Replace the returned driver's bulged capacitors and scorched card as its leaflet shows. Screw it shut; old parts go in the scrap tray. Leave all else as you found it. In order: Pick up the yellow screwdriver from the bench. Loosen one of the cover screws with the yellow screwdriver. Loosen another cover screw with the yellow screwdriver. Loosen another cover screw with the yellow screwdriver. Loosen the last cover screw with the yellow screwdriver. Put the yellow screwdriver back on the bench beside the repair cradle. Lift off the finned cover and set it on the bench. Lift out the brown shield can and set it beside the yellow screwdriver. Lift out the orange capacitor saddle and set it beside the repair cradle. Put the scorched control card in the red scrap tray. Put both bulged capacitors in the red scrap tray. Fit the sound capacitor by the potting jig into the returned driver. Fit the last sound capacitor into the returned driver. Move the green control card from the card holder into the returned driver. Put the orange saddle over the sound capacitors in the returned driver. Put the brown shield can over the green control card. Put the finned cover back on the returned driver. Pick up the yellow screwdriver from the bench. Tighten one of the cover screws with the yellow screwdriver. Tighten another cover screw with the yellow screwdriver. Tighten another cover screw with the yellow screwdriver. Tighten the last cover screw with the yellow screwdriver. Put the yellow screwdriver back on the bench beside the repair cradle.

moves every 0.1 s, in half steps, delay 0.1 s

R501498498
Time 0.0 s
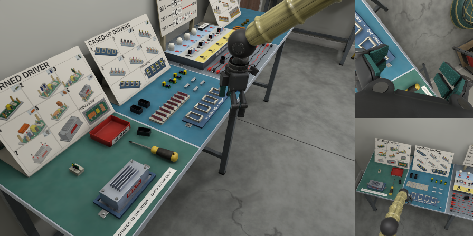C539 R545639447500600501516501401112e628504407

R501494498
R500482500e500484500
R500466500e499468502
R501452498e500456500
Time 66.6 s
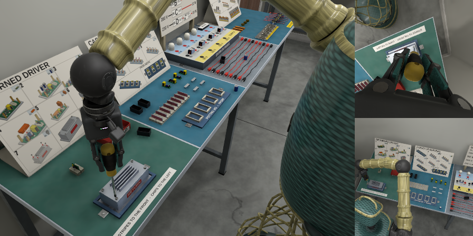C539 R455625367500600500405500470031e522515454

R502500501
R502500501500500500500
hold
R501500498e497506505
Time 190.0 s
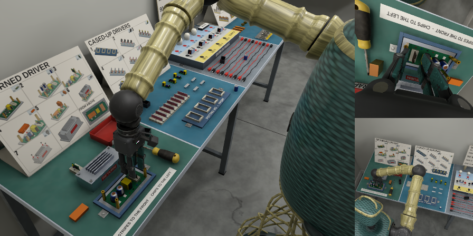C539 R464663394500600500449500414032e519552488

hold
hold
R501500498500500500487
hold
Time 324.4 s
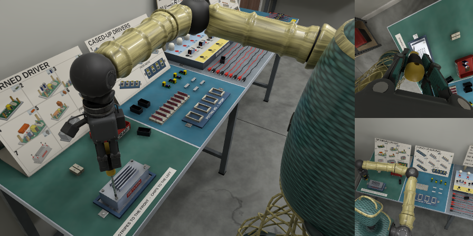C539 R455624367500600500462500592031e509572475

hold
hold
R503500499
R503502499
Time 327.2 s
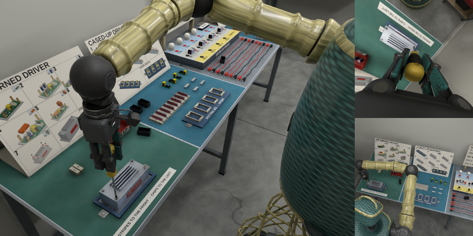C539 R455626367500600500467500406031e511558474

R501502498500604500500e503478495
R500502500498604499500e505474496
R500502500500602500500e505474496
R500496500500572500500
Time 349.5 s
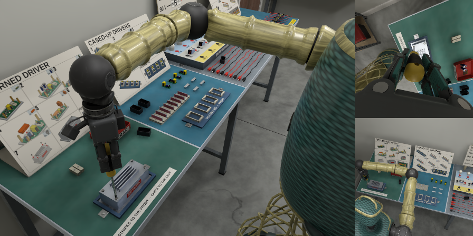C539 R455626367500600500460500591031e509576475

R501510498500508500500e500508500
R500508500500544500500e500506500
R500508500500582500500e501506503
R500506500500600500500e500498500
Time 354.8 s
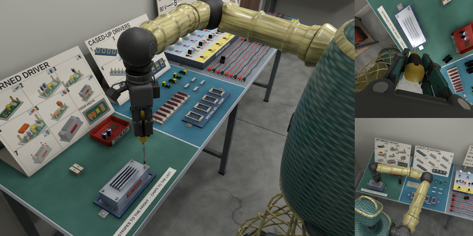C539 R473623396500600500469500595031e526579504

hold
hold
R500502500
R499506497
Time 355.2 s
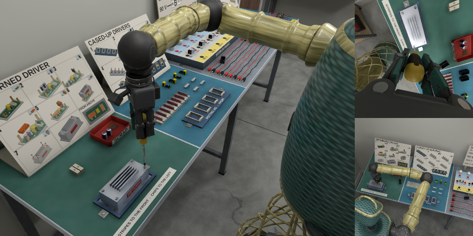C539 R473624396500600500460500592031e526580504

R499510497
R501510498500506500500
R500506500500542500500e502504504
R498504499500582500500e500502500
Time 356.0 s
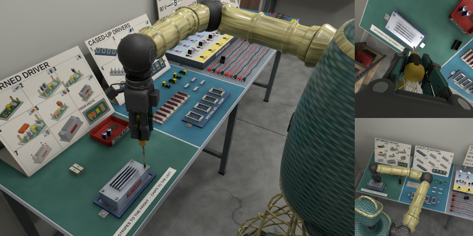C539 R473626396500600500527500596031e526580504

R498504499500606500500e500496500
R497504501500606500500e502492501
R497504501500606500500e502490501
R497504501500606500500e502492501
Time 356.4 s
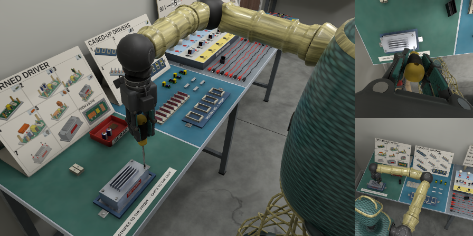C539 R472626396500600500587500550031e525578504

R497504501500606500500e502496504
R499504502500604500500e502498504
R499504502500606500500e504490505
R500504500500604500500e504490505
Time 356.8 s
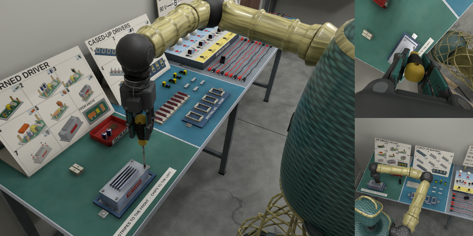C539 R472626396500600500597500474031e526576504

R500504500502606501500e502492501
R500504500500606500500e502494501
R499504502500606500500e502494501
R500504500500604500500e502490501
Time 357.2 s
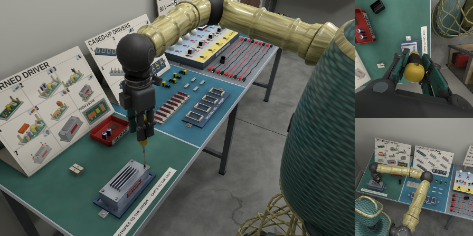C539 R472626396500600500551500414031e526574504

R500504500500604500500e502490501
R500504500500606500500e503486502
R500504500500606500500e503486502
R500504500500606500500e502492501
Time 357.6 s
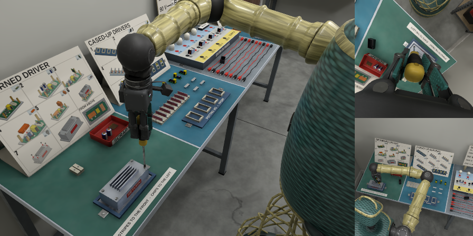C539 R472626397500600500477500403031e527571505

R500504500500604500500e502492501
R501504498500606500500e502492501
R501504498500604500500
R500498500500574500500e503486502
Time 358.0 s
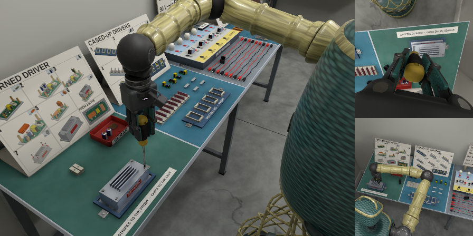C539 R473626397500600500415500447031e527569504

R500490500
R500488500499478502500e500504500
R500492500499430502500e501510503
R500498500500404500500e499514502
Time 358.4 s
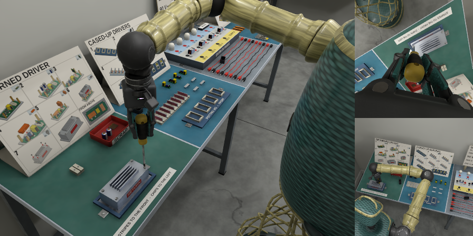C539 R473625396500600500405500469031e527567504

R497500501500396500500e497514498
R498500499500396500500e497514498
R500500500500396500500e497516498
R500498500500398500500e497514498
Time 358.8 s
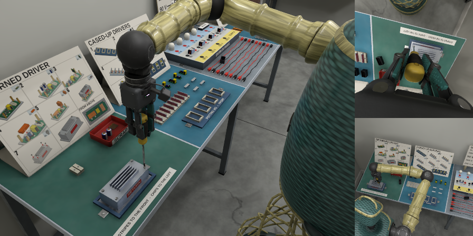C539 R472624397500600500451500413031e527570505

R498498499500398500500e497512498
R498500499499396502500e498512499
R498500499499396502500e500508500
R500500500500396500500e498510499
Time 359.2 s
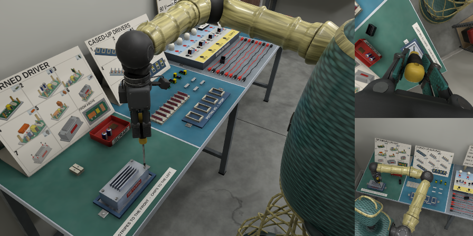C539 R472624396500600500525500403031e526573505

R501498498502396501500e497514498
R499500497499396502500
R501500498500396500500e498510499
R501498498500398500500e498510499
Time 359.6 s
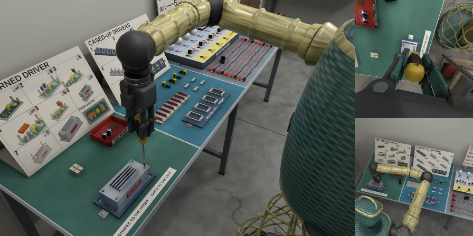C539 R472625396500600500586500449031e526575504

R501500498500396500500e498512499
R501500498499396502500e498510496
R501500498499396502500e500508500
R501500498500396500500e498510499
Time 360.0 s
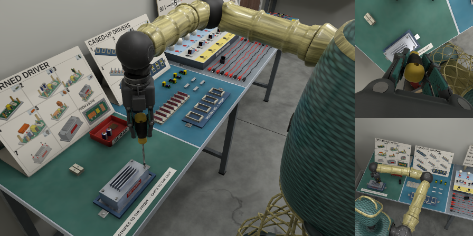C539 R472624396500600500597500523031e526578504

R500498500500396500500e498512499
R501500498500398500500e501508503
R503502499500396500500e500504500
R503500499499396502500e500508500
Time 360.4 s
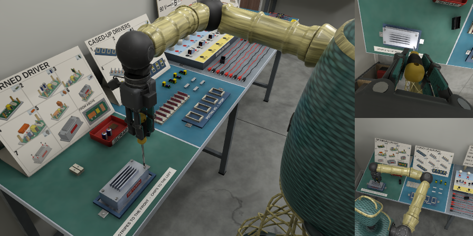C539 R472624396500600500553500585031e525580504

R500500500499396502500e500512500
R500500500500396500500e500504500
R502502501500416500500e500508500
R500496500500456500500
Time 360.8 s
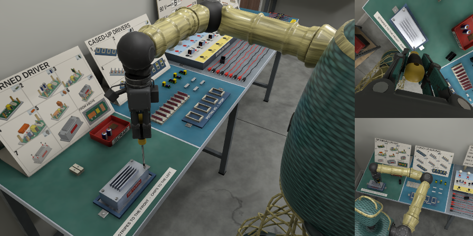C539 R473625396500600500479500598031e525581504

R501498498500488500500
hold
hold
R502502501
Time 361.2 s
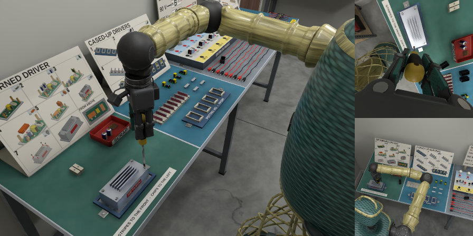C539 R473625396500600500460500592031e525582504

R502504501
R502506501
R500508500500506500500
R501506498500542500500e500504500
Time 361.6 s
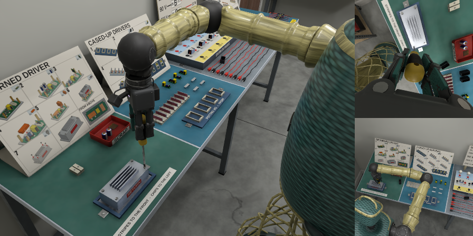C539 R473626396500600500460500592031e526582504

R499504497503582499500e498500499
R499504497501600498500e498494496
R498504499500604500500e500496500
R498504499500606500500e500498500
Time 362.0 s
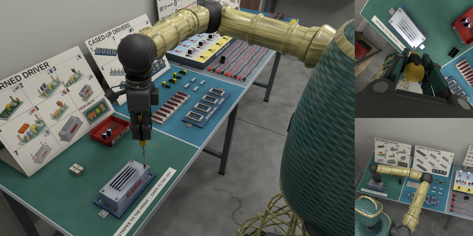C539 R473626396500600500508500600031e525581504

R498504499500604500500e500496500
R498504499501604498500e500492500
R498504499500604500500e500496500
R498504499500606500500e500496500
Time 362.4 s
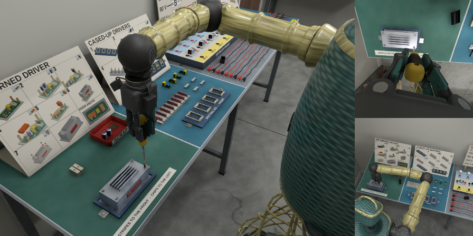C539 R473626396500600500576500566031e525580504

R498504499500604500500e502494504
R498504499500604500500e502492501
R499504502500604500500e502496501
R499504502500604500500e502496501
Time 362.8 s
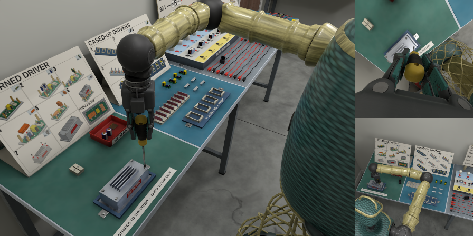C539 R472626396500600500600500494031e525578504

R499504502500604500500e502496504
R500504500500604500500e502492501
R500504500500606500500e502490501
R500504500500604500500e502492501
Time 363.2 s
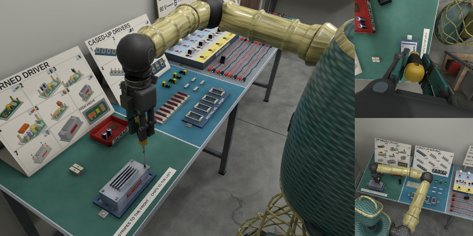C539 R472626396500600500566500425031e526577504

R500504500500602500500e502490501
R500504500500602500500e502492501
R500504500500604500500e502492501
R500504500500604500500e502494504
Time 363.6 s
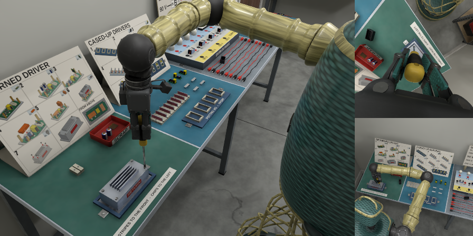C539 R472626396500600500496500400031e526574504

R501504498500604500500e500496500
R501504498500604500500e502490501
R501504498498604499500e503488502
R500504500498602499500e503488502
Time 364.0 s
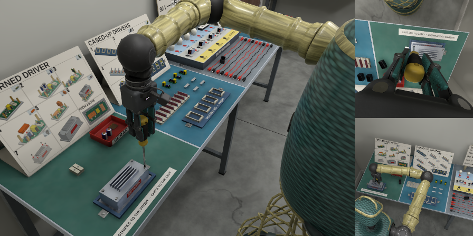C539 R473626396500600501427500432031e526572504

R500498500500572500500e502492501
R500490500500530500500
R500488500500476500500e500498500
R500490500500428500500e498506499
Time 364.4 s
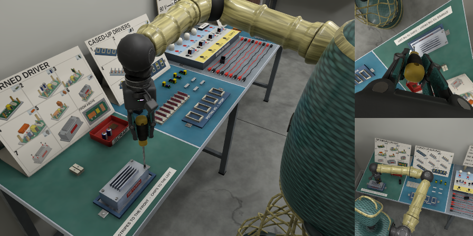C539 R473626396500600500403500477031e527570505

R500498500500404500500e497514498
R498500499499398502500e498512499
R498498499499396502500e498512499
R500498500500396500500e498510499
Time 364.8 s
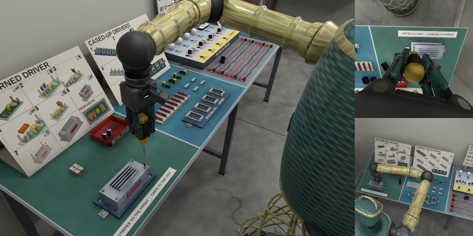C539 R473625396500600500435500424031e526572505

R500500500500398500500e498510499
R498500499500396500500e498510499
R498500499500396500500e498510499
R501500498499396502500e498514499
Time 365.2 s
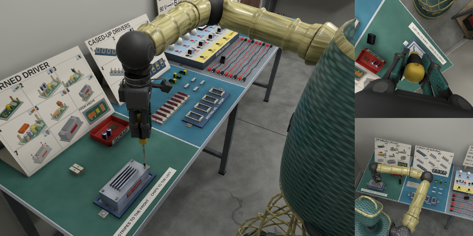C539 R472625396500600500506500400031e526575504

R501500498499396502500e498512499
R500498500500396500500e498508499
R498500499502396501500e498508499
R499500497499396502500e498508496
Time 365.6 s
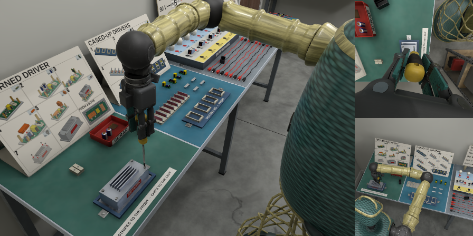C539 R472624396500600500575500433031e526577504

R501500498500398500500e498510499
R501498498500396500500e498508499
R501498498499396502500e500506500
R501500498499396502500e500510500
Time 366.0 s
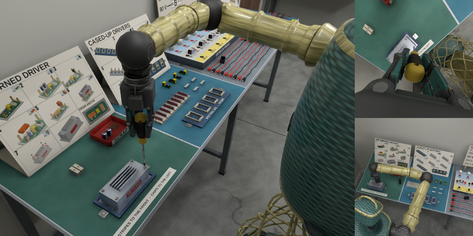C539 R472624396500600500600500504031e525579504

R500498500500398500500e498506496
R501500498500396500500e498506499
R503500499500396500500e500506500
R502500501500398500500e500502500
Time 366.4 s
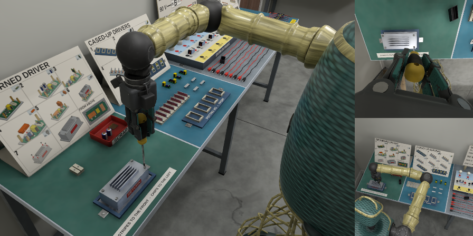C539 R472625396500600500568500573031e525581504

R503504499500396500500e498514499
R500498500499396502500e500508500
R501502498499396502500e502506501
R500500500500414500500e498506499
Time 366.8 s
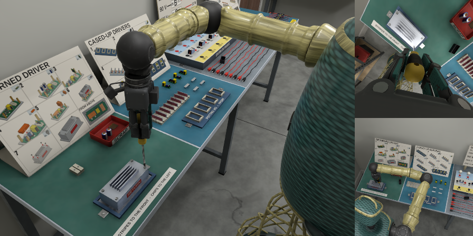C539 R473625396500600500498500600031e525582504

R500496500500456500500
R500498500
hold
R500500500500500500500
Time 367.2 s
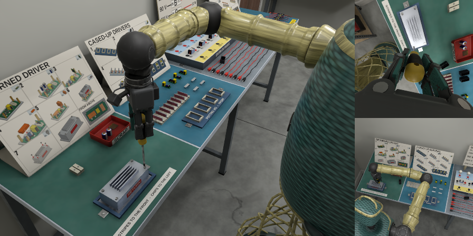C539 R473625396500600500460500592031e525583504

hold
R501500498
R501502498
R503506499
R502508501
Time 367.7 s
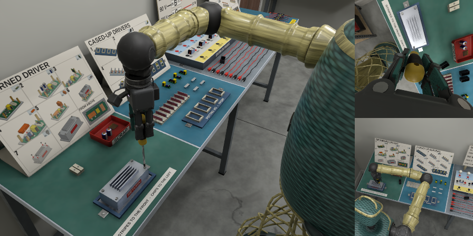C539 R473625396500600500460500592031e525583504

R500508500500518500500
R498504499500560500500e498500499
R499504497500592500500e498502499
R498504499500604500500e500502500
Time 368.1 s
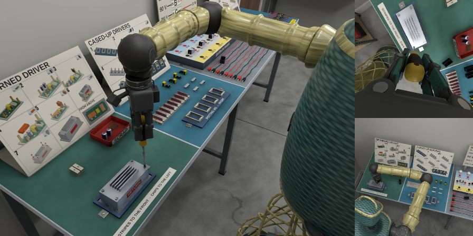C539 R473626396500600500479500598031e525583504

R498504499500604500500e500498500
R498504499501604498500e498498499
R498504499500604500500e500498500
R500504500500606500500
